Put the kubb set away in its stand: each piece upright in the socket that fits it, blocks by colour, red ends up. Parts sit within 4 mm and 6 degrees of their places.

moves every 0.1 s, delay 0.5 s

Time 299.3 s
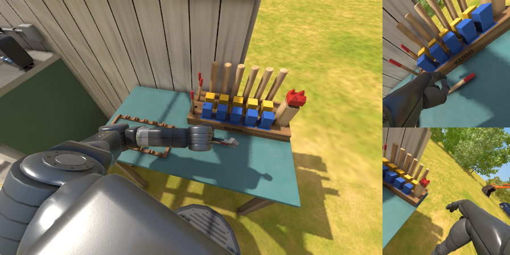C553 R620569272505598517527482595096t515488623i523606624m506606625r490540567l479539560e621552168 L512635330500600501477501403000t532422595i529390621m505460564r490462559l478463555e430605319 E531550

Lt499514514i498501501m500501510
Lt495539528i497503502m500492537r500500502l500500501
Lt488573529i496504503m500464556r500499505l501500501
Lt487568517i496503502m501442548l501499504
Lt487553501m501447524
Lt493527495m501465504
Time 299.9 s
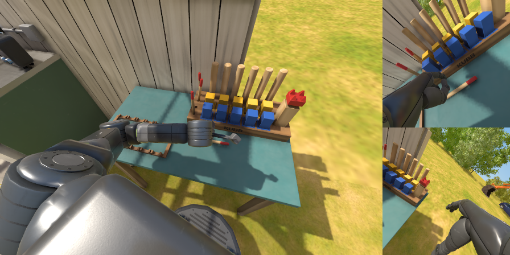C553 R621569272505598517527482595096t515488623i523606624m506606625r490540567l479539560e621552168 L512633330500600500477500403000t532422595i529390621m505460565r490462559l478463555e431604320 E531550

Lm501484499r500499501
Lr500499501l500499501
Lm500497500r500499501
L500494501t499495501i500505501m500507500r500499502
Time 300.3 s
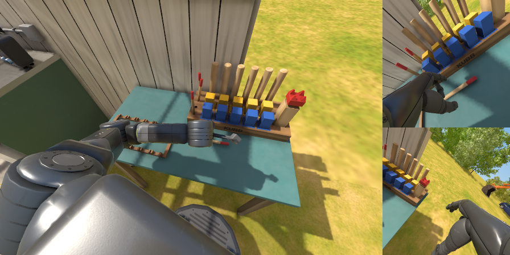C553 R621569272505598517527482595096t515488623i523606624m506606625r490540567l479539560e621552168 L512633330500600500477500403073t521494627i524393624m506418625r490461563l479462557e431604320 E531550

L502483503t499489501i500511501m500513500
L507484508t500488501i500512501m500512500
L516501516t500487500i500512500m500512500
L520519519t500488500i500512500m500512500
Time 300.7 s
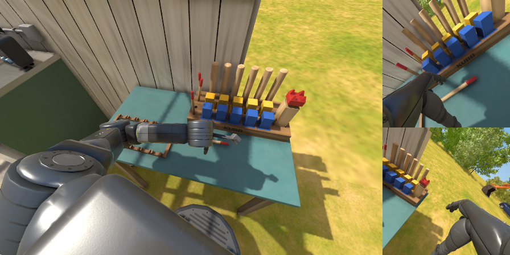C553 R621569272505598517527482595096t515488623i523606624m506606625r490540567l479539560e621552168 L512633330500600500477500403096t516512623i523394624m507394625r490461564l478461559e431604320 E531550

L517526517t500487500i500512500m500512500
L510522510t500487500i500512500m500512500
L503512505t500489500i500512500m500512500
L500503501t500490500i500512500m500512500
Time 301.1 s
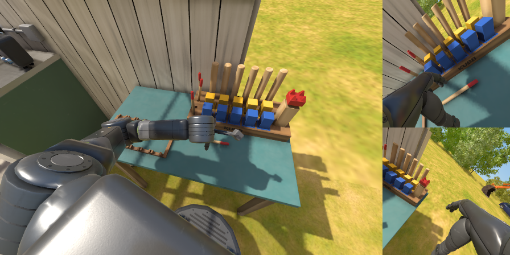C553 R621569272505598517527482595096t515488623i523606624m506606625r490540567l479539560e621552168 L515629332500600500477500403079t515501624i523406625m506407625r490460566l478461560e435603322 E531550

Lt500491500i500510500m500505500
Lt500492500i500505500m500505500
Lt500497500i500503500m500503500
Lt500501500m500501500
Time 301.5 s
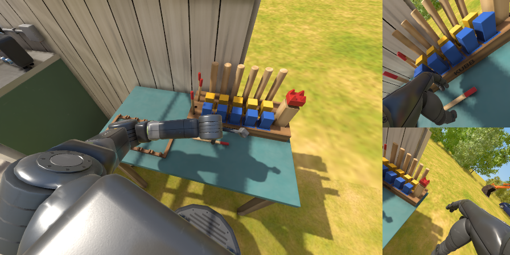C553 R620569272504598517527482595096t515488623i523606624m506606625r490540567l479539560e621552168 L521638338500600500477500403049t515485624i523421625m506422625r490460566l478461560e437606320 E531550

Lt500496499i500504499m500503499r500500499l501500499
L499505500t500498500i500501500m500501500r499500500l501500500
L499514500t500496500i500502500m500502500r500500499
L499520500t501493498i500503499m500503499r500500498l500500498e497503497
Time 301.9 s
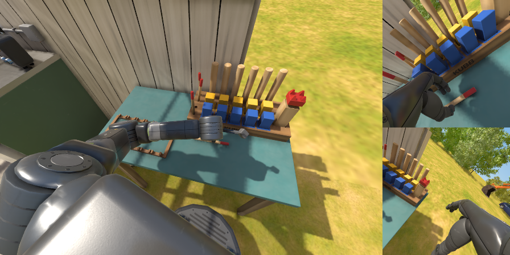C553 R621569272505598517527482595096t515488623i523606624m506606625r490540567l479539560e621552168 L521638338500600500477500403028t515475624i523432626m506431625r490460566l478461560e437606320 E531550

L499520500t500501500i500499500m500500501r500500501l500500501
L499517501m500499500r500500501l500500501
L499513500m500498501
L499509500
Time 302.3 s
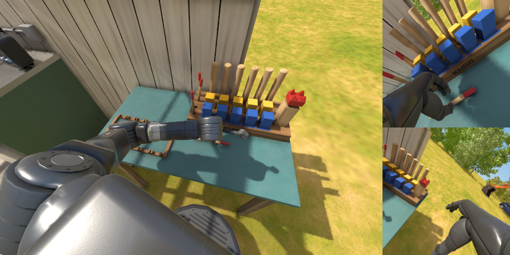C553 R621569272504598517527482595096t515488623i523606624m506606625r490540567l479539560e621552168 L521641338500600500477500403023t515472624i523434625m506433625r490460566l479461559e437606320 E531550

hold
hold
hold
Lt500497500i500503500m500504500
